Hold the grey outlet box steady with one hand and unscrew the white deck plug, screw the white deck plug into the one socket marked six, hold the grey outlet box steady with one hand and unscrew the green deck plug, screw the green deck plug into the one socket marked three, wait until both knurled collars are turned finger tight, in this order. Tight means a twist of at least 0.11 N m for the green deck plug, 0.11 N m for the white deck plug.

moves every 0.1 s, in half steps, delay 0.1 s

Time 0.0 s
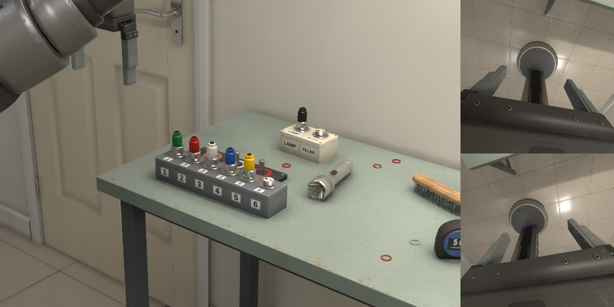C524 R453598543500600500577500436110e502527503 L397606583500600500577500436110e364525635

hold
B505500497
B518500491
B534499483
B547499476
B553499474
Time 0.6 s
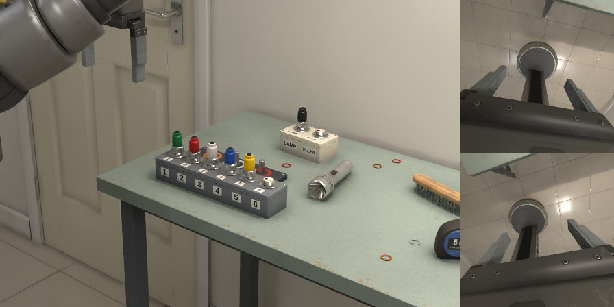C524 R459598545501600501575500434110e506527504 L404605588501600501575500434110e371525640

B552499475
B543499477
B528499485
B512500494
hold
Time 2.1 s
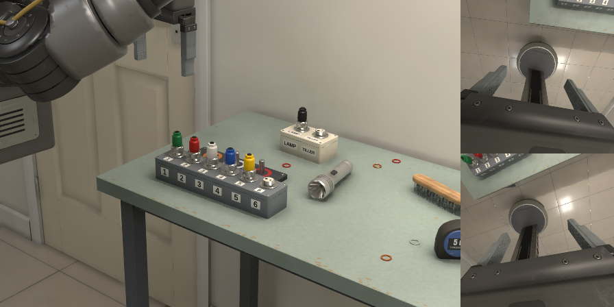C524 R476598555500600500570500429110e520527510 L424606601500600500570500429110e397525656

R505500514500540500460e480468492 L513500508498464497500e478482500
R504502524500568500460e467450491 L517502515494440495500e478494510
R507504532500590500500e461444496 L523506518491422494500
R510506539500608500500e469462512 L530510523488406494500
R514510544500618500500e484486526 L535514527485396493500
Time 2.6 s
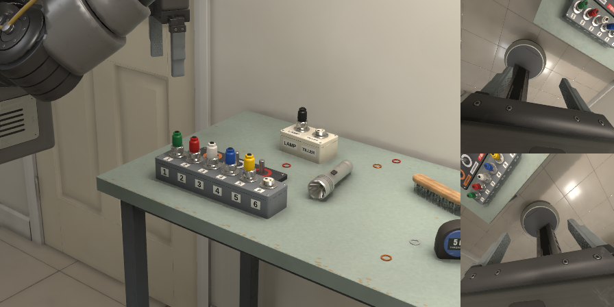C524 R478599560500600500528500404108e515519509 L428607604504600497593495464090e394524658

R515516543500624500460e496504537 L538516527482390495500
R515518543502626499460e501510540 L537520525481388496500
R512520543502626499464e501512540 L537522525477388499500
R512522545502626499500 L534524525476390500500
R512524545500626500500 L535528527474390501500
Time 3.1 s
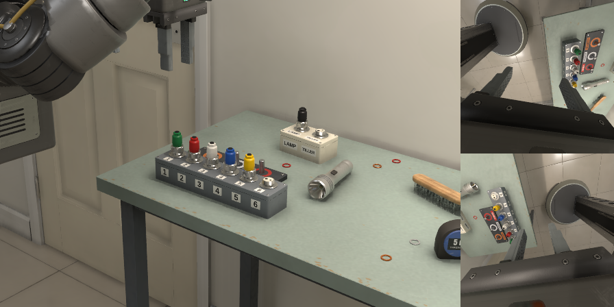C524 R481603570500600500431500428037e513518517 L437611610514598489584495554090e391532666

R512526545500626500500 L535530527473392504500
R514530544500626500500e502524545 L537534525470392506500
R514532544499628498500e501522543 L537536525467394508500
R512534543499626498500e500522542 L536538524464396508500
R511536544502626499500e493512539 L534540525465396509500
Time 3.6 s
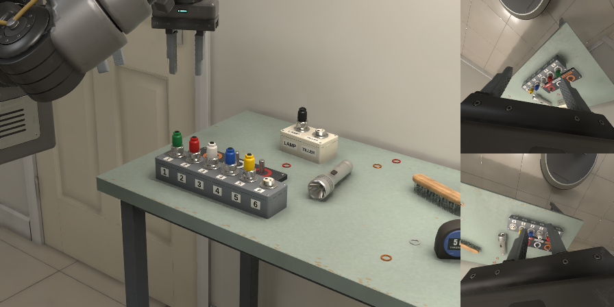C524 R485611582500600499406500535036e513525530 L447620617524595480501521598090e388548675

R511540544502626499500e493514539 L534544525462396512500
R514542544502626499500e497526541 L536546524460398513500
R512544543500626500500e505542543 L534548525459402514500
R514544544500626500500e505546543 L534548525457404515500
R512548545500626500500e505548543 L534550525456406518500
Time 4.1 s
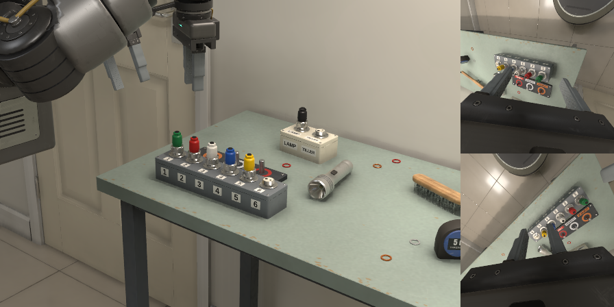C524 R488621593499600499485500599036e513532540 L456631623533590472427543553090e385563680

R514550544499626498500e504550544 L533550523456410518500
R512552543499626498500e502552542 L532550522456414518500
R512554543500628500500e494540541 L529550521456416518500
R512556545502624499500e491538540 L528548519456422518500
R512556545501626497500e493544539 L526546521456428518500
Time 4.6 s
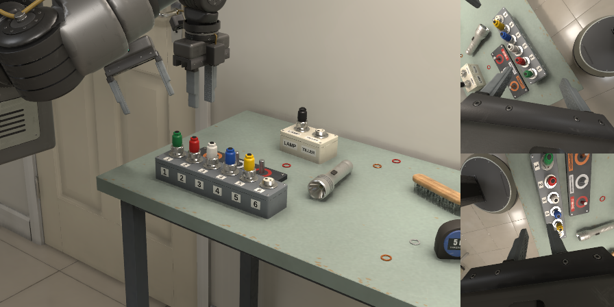C524 R490633603499600499572501569036e514542549 L463642628541585468409537482090e383577682

R511560544499626498500e499562537 L525546519459434518500
R512562543500626500500e498566536 L524546517461438517500
R513558540502616499500 L522540514467448516500
R512554535502604499500 L518534512472456512500
R508542529502582499500 L513524508480468509500
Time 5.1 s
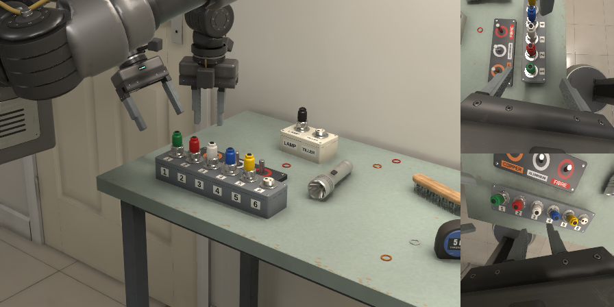C524 R493647613500600500597500475036e512555558 L469653632547580463429510431090e380590682

R506530520500560500500 L506516505485478506500
R502516511500532500500 L504508502491488504500
hold
hold
hold
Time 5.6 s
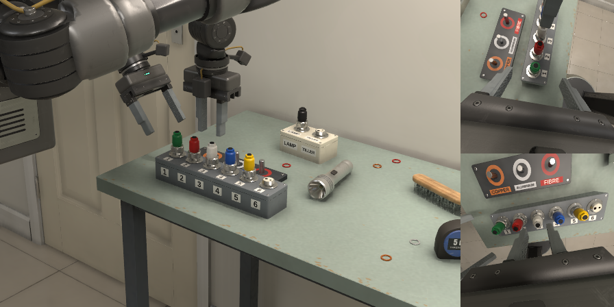C524 R495653617499600500582500443036e511563562 L470656633548579462439499421090e379595681

hold
R500504500 L500514500502500499496
R500512500 L501530497
R500524500 L501554497
R500532500 L502566499
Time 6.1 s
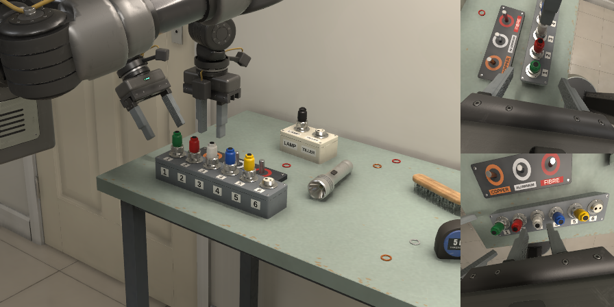C524 R495654617500600500582500443036e511564562 L470660633549579462439500421086e379597681

R500542500 L500578500
R500544500 L497574499
R502544499 L497566499
R502540499e498518504 L500554500
R499534498e496518505 L500536500
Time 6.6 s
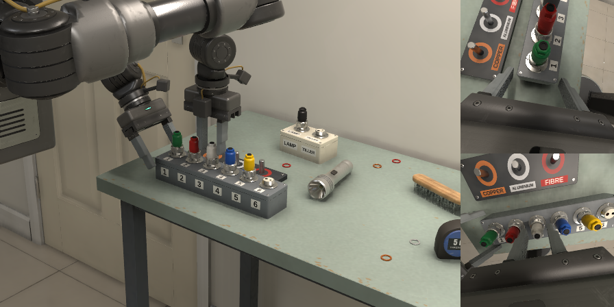C524 R495664617499600500582500443036e511571563 L470677633549579462439500421086e379607678

R499526498e498514504 L500522500
R498518501 L500508500
R500514500
hold
hold
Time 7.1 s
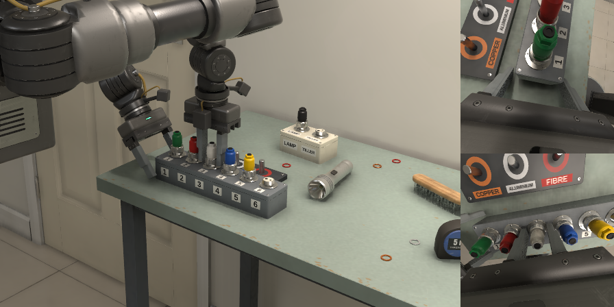C524 R495669617499600500582500443036e511574564 L470681633549579462439500421086e379610677

hold
L500498500500500500460
L500500500500500500460
L500500500500500500460
L500500500500500500460
L500500500500500500490
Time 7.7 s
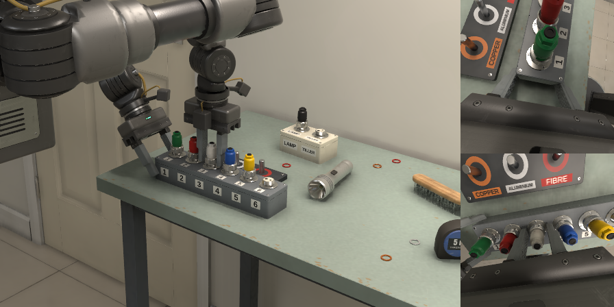C524 R495669617499600500582500443036e511574564 L470681633549579462439500421070e379610677

L500500500500500500490
L500500500500500500490
hold
hold
hold
hold
hold
R500500500499500498465
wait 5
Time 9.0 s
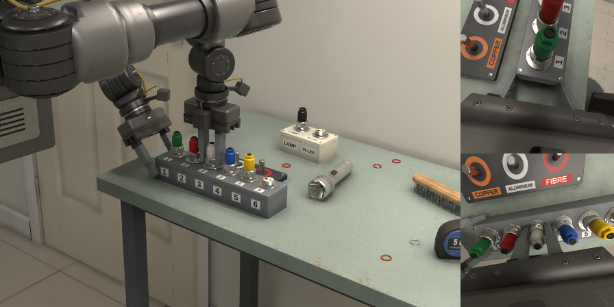C524 R495669617500600500582500443027e510574564 L471681633549579462439500421070e379610677

R500500500500474500500
R500500500500428500500
R500500500500386500500
R500500500500370500500e492464506
R500500500500366500500
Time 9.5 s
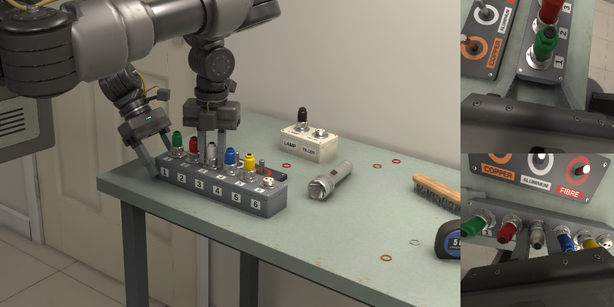C524 R495669617500600500600500490027e510572565 L471681633549579462439500421070e379610677

R500500500500366500500
R500500500500366500500
R500500500500368500500e492482506
R500500500500368500500e497492502
R500500500500368500500e500498500
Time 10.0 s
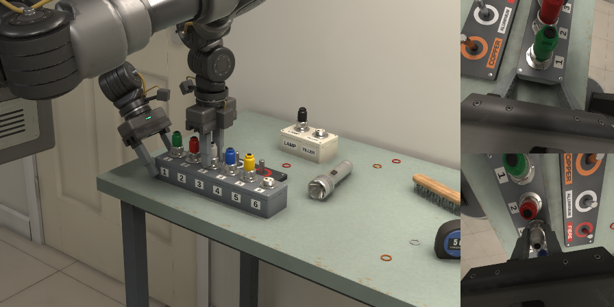C524 R495669617500600500552500585027e507565567 L470681633549579462439500421070e379611677

R500500500500366500500e500498500
R500500500500366500500e502502499
R500500500500368500500e502504499
R500500500500368500500e500502500
R500500500499368498500e500500500
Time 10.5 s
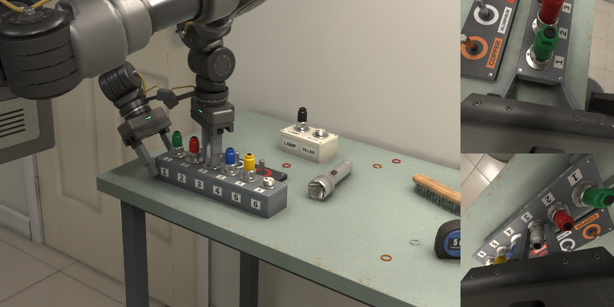C524 R495669617500600500447500585027e507565566 L470681633549579463439500421070e379610677

R500500500499366498500e498496501
R500500500500366500500e497494502
R500500500499368498500e498498501
R500500500499368498500e502504499
R500500500500368500500e502502499
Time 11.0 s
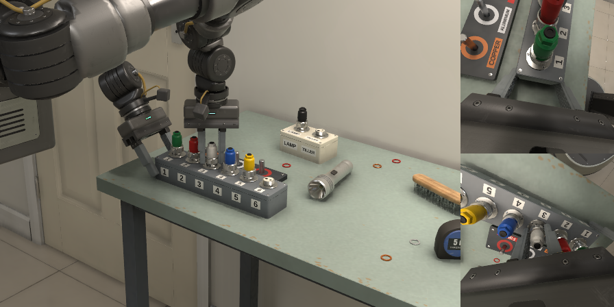C524 R495669617500600500401500489027e507564567 L470681633549579463439500421070e379610677

R500500500500368500500e500500500
R500500500499366498500e497496502
R500500500500392500514e500500500
R500500500500436500509
R500500500500502500500
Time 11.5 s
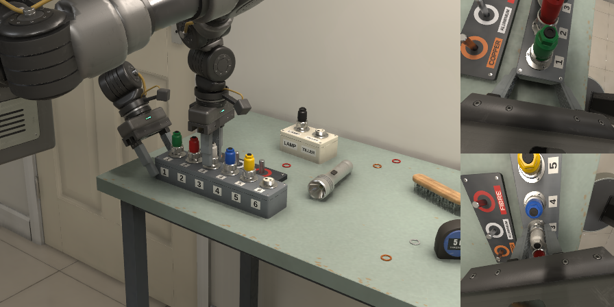C524 R495669617500600500456500410027e507564567 L470681633549579463439500421070e379611677

R500500500500570500500
R500500500500614500500
R502500499500630500500
R502500499500632500500
R499500498500634500500
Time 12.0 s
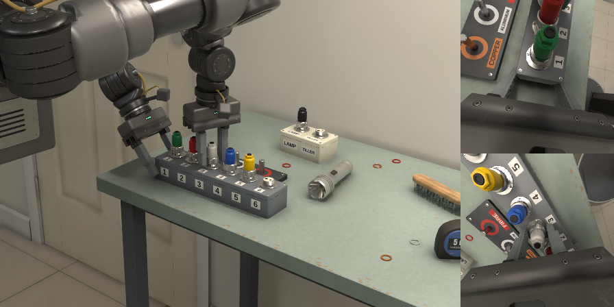C524 R495669617500600500409500459036e509569565 L470681633549579462439500421070e379611677

R500500500500634500500
R500500500500632500500e507524495 Le502502499
R500500500500632500500e503512498
R499500498499632498500e499502503
R499500498500634500500e500502500 Le500498500
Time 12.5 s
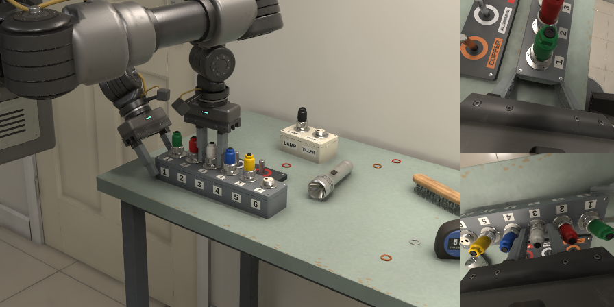C524 R495669617500600500423500564036e511575563 L470681633549579462439500421070e379611677

R500500500500632500500e501498502
R500500500500634500500e500500500 Le503498501
R500498500500632500500e501498502
R500500500500634500500e500502500
R500500500500634500500e500502500
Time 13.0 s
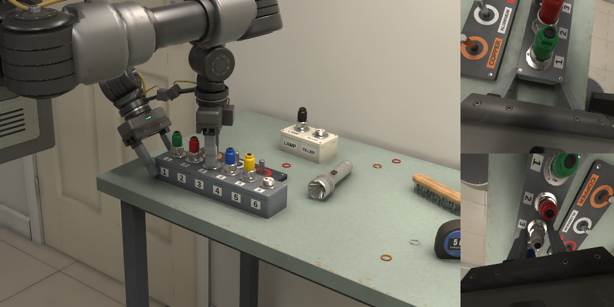C524 R495669617500600500524500597036e511576563 L470681633549579462439500421070e379610677

R499502498500634500500e501498502
R498498501500632500500e500500500 Le498500501
R500498500500632500500e501496502
R499500498500632500500e500502500
R500500500500632500500e500502500
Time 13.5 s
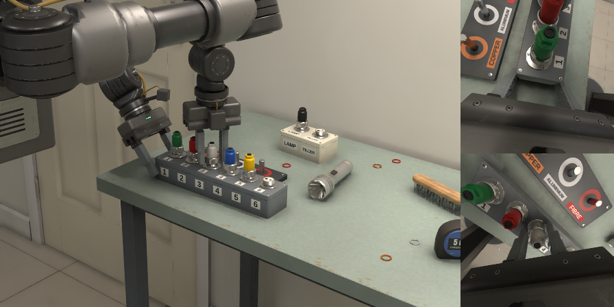C524 R495669617500600500598500521036e511576563 L470681633549579462439500421070e379610677

R500500500500634500500e502510499
R500500500500608500464
R500498500500560500500
hold
hold
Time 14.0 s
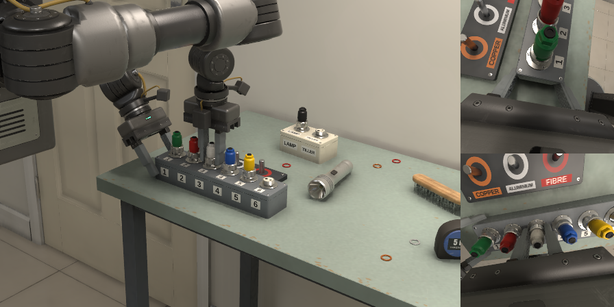C524 R495669617500600500582500442028e511578563 L470681633549579462439500421070e379611677

hold
hold
R500500500500450500500
R500500500500400500500
R500500500500370500500e495468506
R500500500500368500500
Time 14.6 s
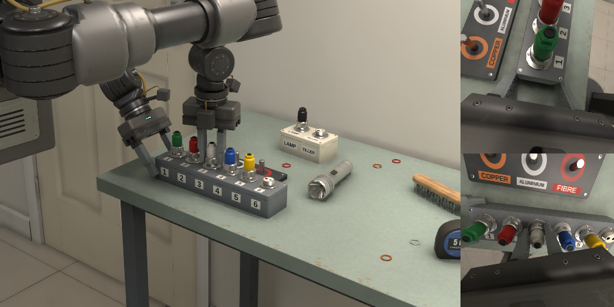C524 R495669617500600500600500491027e511575564 L470681633549579462439500421070e379610677

R500500500500368500500
R500500500500368500500e490464507
R500500500500366500500
R500500500500368500500
R500500500500368500500
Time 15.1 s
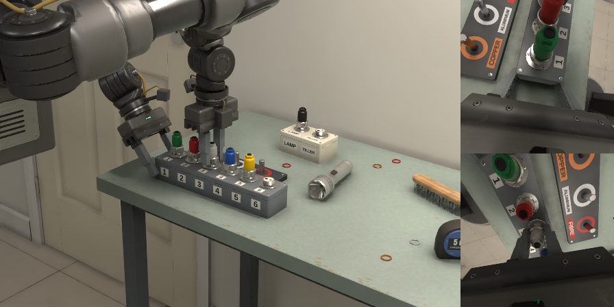C524 R495669617500600500561500579027e508568565 L470681633549579462439500421070e379611677

R500500500500368500500e492482506
R500500500499368498500e497492502
R500500500499366498500e498496501
R500500500499366498500e500500500
R500500500499366498500e502502499
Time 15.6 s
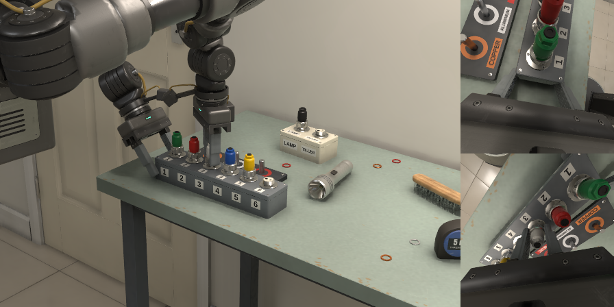C524 R495669617500600500446500584027e507564567 L470681633549579463439500421070e379610677

R500500500499368498500e502502499
R500500500499368498500e498498501
R500500500499366498500e498498501
R500500500499366498500e497494502
R500500500499368498500e497496502
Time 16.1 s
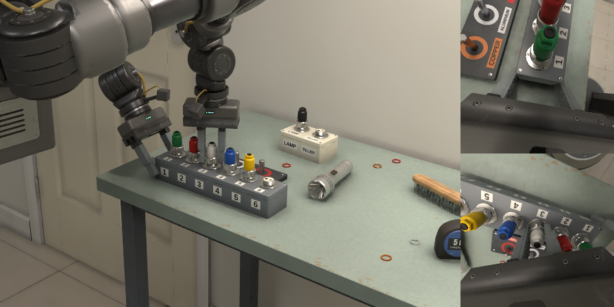C524 R495669617500600500400500500027e507564566 L470681633549579463439500421070e379610677

R500500500499368498500e500500500
R500500500500368500500e502502499
R500500500500376500515e500498500
R500500500500414500509
R500500500500466500500
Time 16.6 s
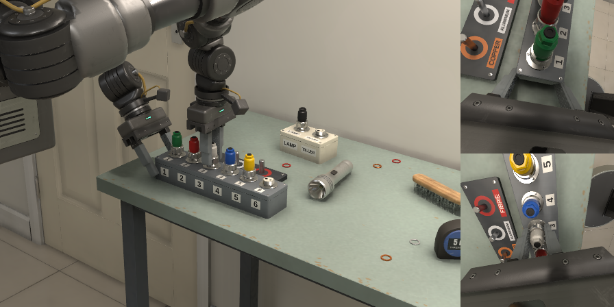C524 R495669617500600500452500412033e507564567 L470681633549579462439500421070e379610677

R500500500500538500500
R500500500500594500500
R500500500500626500500
R502500499500632500500
R502500499500634500500
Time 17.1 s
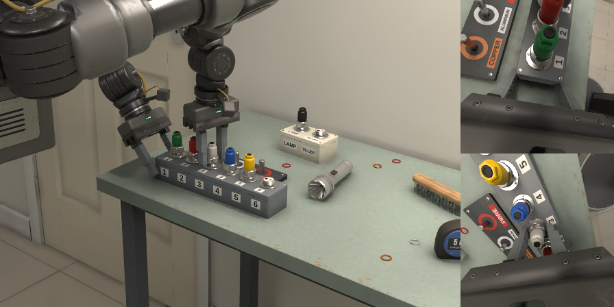C524 R495669617500600500409500459036e509569565 L470681633549579462439500421070e379610677

R499500498500634500500
R500500500500632500500
R500500500500634500500e508524494
R500500500500632500500e503512498
R500500500499634498500e499502503
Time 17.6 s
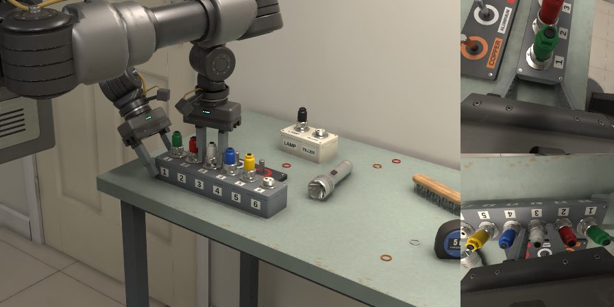C524 R495669617500600500417500555036e511575563 L470681633549579462439500421070e379610677

R499500498500632500500e498500501 Le500502500
R499500498500632500500e500496500
R500498500502632499500e502500499
R500500500500634500500e497498502 Le502500499
R500500500500634500500e501498502
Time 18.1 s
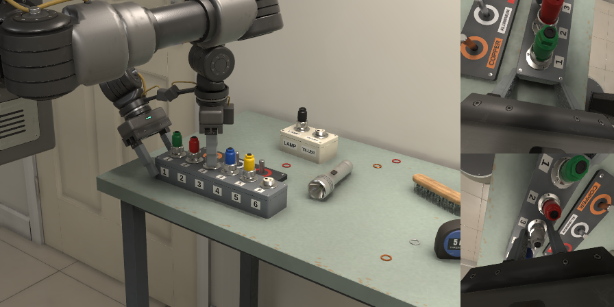C524 R495669617501600500513500599036e511575563 L470681633549579462439500421070e379611677

R500500500500634500500e498500501
R500500500500632500500e501500502
R500500500500634500500e500502500 Le500498500
R499500498500634500500e501498502
R497500499500634500500e500500500 Le498500501
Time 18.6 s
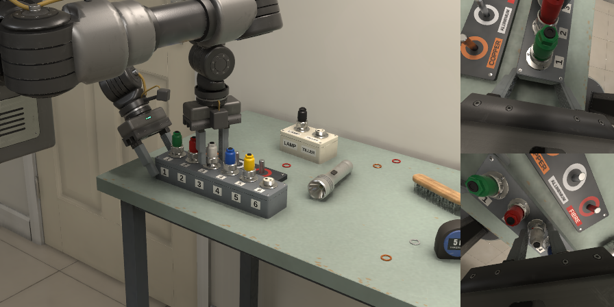C524 R495669617501600500595499532036e511575563 L471681633549579462439500421070e379610677

R500498500500634500500e500498500 Le500502500
R500500500500624500464
R500500500500584500500
hold
hold
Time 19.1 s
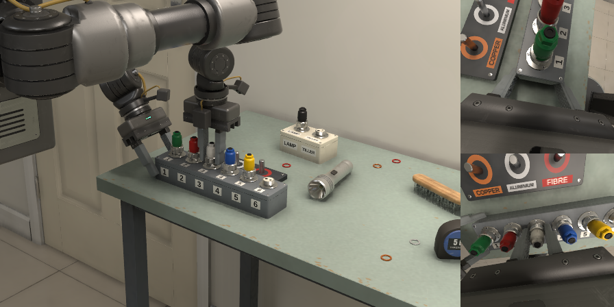C524 R495669617500600500582499443027e511577563 L470681633549579462439500421070e379611677

hold
hold
R500500500500450500500e498482504
R500500500500402500500
R500500500500370500500
R500500500500368500500e493466505
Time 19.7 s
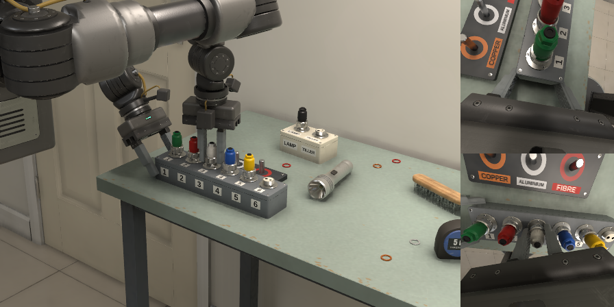C524 R495669617501600500598499480027e510575564 L470681633549579462439500421070e379611677

R500500500500368500500
R500500500500366500500
R500500500500366500500e488464508
R500500500500368500500
R500500500500366500500e490476507
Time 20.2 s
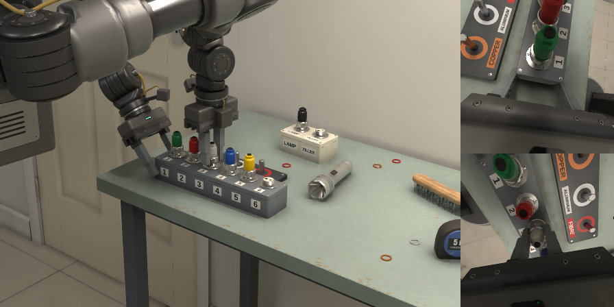C524 R495669617500600500561499579027e508567565 L470681633549579463439500421070e379611677

R500500500500368500500e495492503
R500500500499368498500e498498501
R500500500499368498500e502502499
R500500500499366498500e502502499
R500500500497368499500e498498501
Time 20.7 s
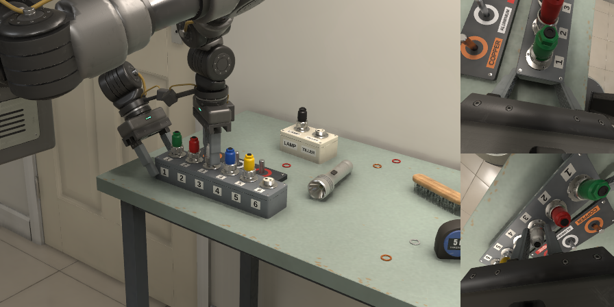C524 R495669617500600501446500584027e507564566 L470681633549579463439500421070e379611677

R500500500497368499500e498498501
R500500500499368498500e497496502
R500500500500368500500e498496501
R500500500500368500500e500500500
R500500500500368500500e502502499
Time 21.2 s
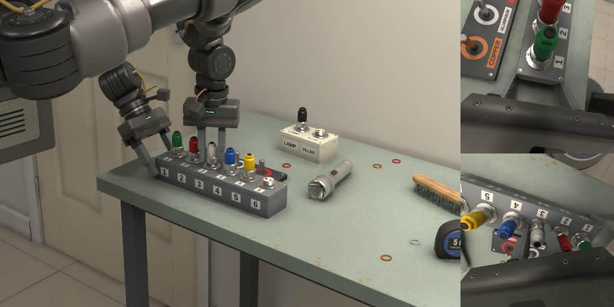C524 R495669617500600500400500501027e507564567 L470681633549579462439500421070e379611677

R500500500500366500500e500500500
R500500500500366500500e498498501
R500500500500374500514e497496502
R500500500500414500509
R500500500500466500500e505506497
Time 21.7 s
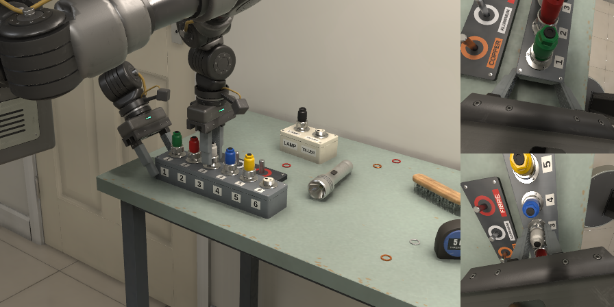C524 R495668617500600500452500412027e506564567 L470681633549579463439500421070e379611677

R500500500500538500500
R501500497500594500500
R502500499500624500500
R502500499500632500500
R500500500499634498500
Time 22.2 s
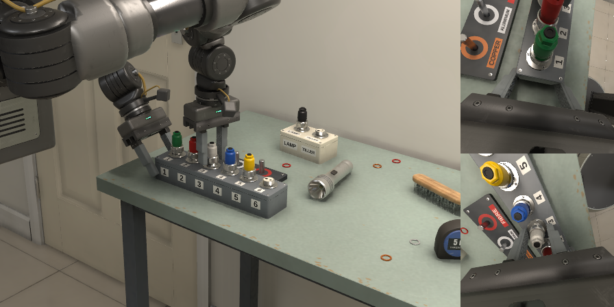C524 R495668617500600500409500459036e509570565 L470681633549579463439500421070e379611677

R499500498499634498500
R500500500500634500500e505526494 Le500500500
R500500500502634499500
R500500500502632499500e500504500 Le500500500
R500500500500634500500e498500501 Le500500500
